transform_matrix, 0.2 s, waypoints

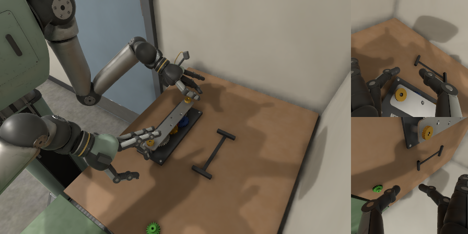R 508 52 982, 57 42 -71, 8 83 55, 40, tips 0 -29 145, 23 101 131, 0 28 147, -23 103 129. L 490 404 961, 85 10 -51, 32 -88 36, 41, tips 0 30 145, 23 -102 129, 0 -28 147, -23 -102 129. Base. Camera 783 -139 1527, -39 53 -75, 83 55 -5
right matrix: -0.815 0.079 0.574 0.508 0.373 0.829 0.416 0.052 -0.443 0.553 -0.706 0.982; gripper: 0.040; thumb: 0.000 -0.029 0.145; index: 0.023 0.101 0.131; middle: 0.000 0.028 0.147; ring: -0.023 0.103 0.129
left matrix: 0.413 0.319 0.853 0.490 0.468 -0.878 0.102 0.404 0.781 0.357 -0.512 0.961; gripper: 0.041; thumb: 0.000 0.030 0.145; index: 0.023 -0.102 0.129; middle: 0.000 -0.028 0.147; ring: -0.023 -0.102 0.129
base: 0.000 0.000 0.000

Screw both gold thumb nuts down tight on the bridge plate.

right matrix: -0.663 -0.581 0.472 0.498 -0.466 0.814 0.346 0.072 -0.585 0.009 -0.811 0.980; thumb: 0.000 -0.030 0.145; index: 0.023 0.103 0.130; middle: 0.000 0.027 0.147
left matrix: 0.375 0.052 0.926 0.505 0.445 -0.886 -0.130 0.413 0.813 0.461 -0.355 0.971; thumb: 0.000 0.031 0.145; middle: 0.000 -0.029 0.146; ring: -0.023 -0.102 0.130
base: 0.001 0.000 0.000
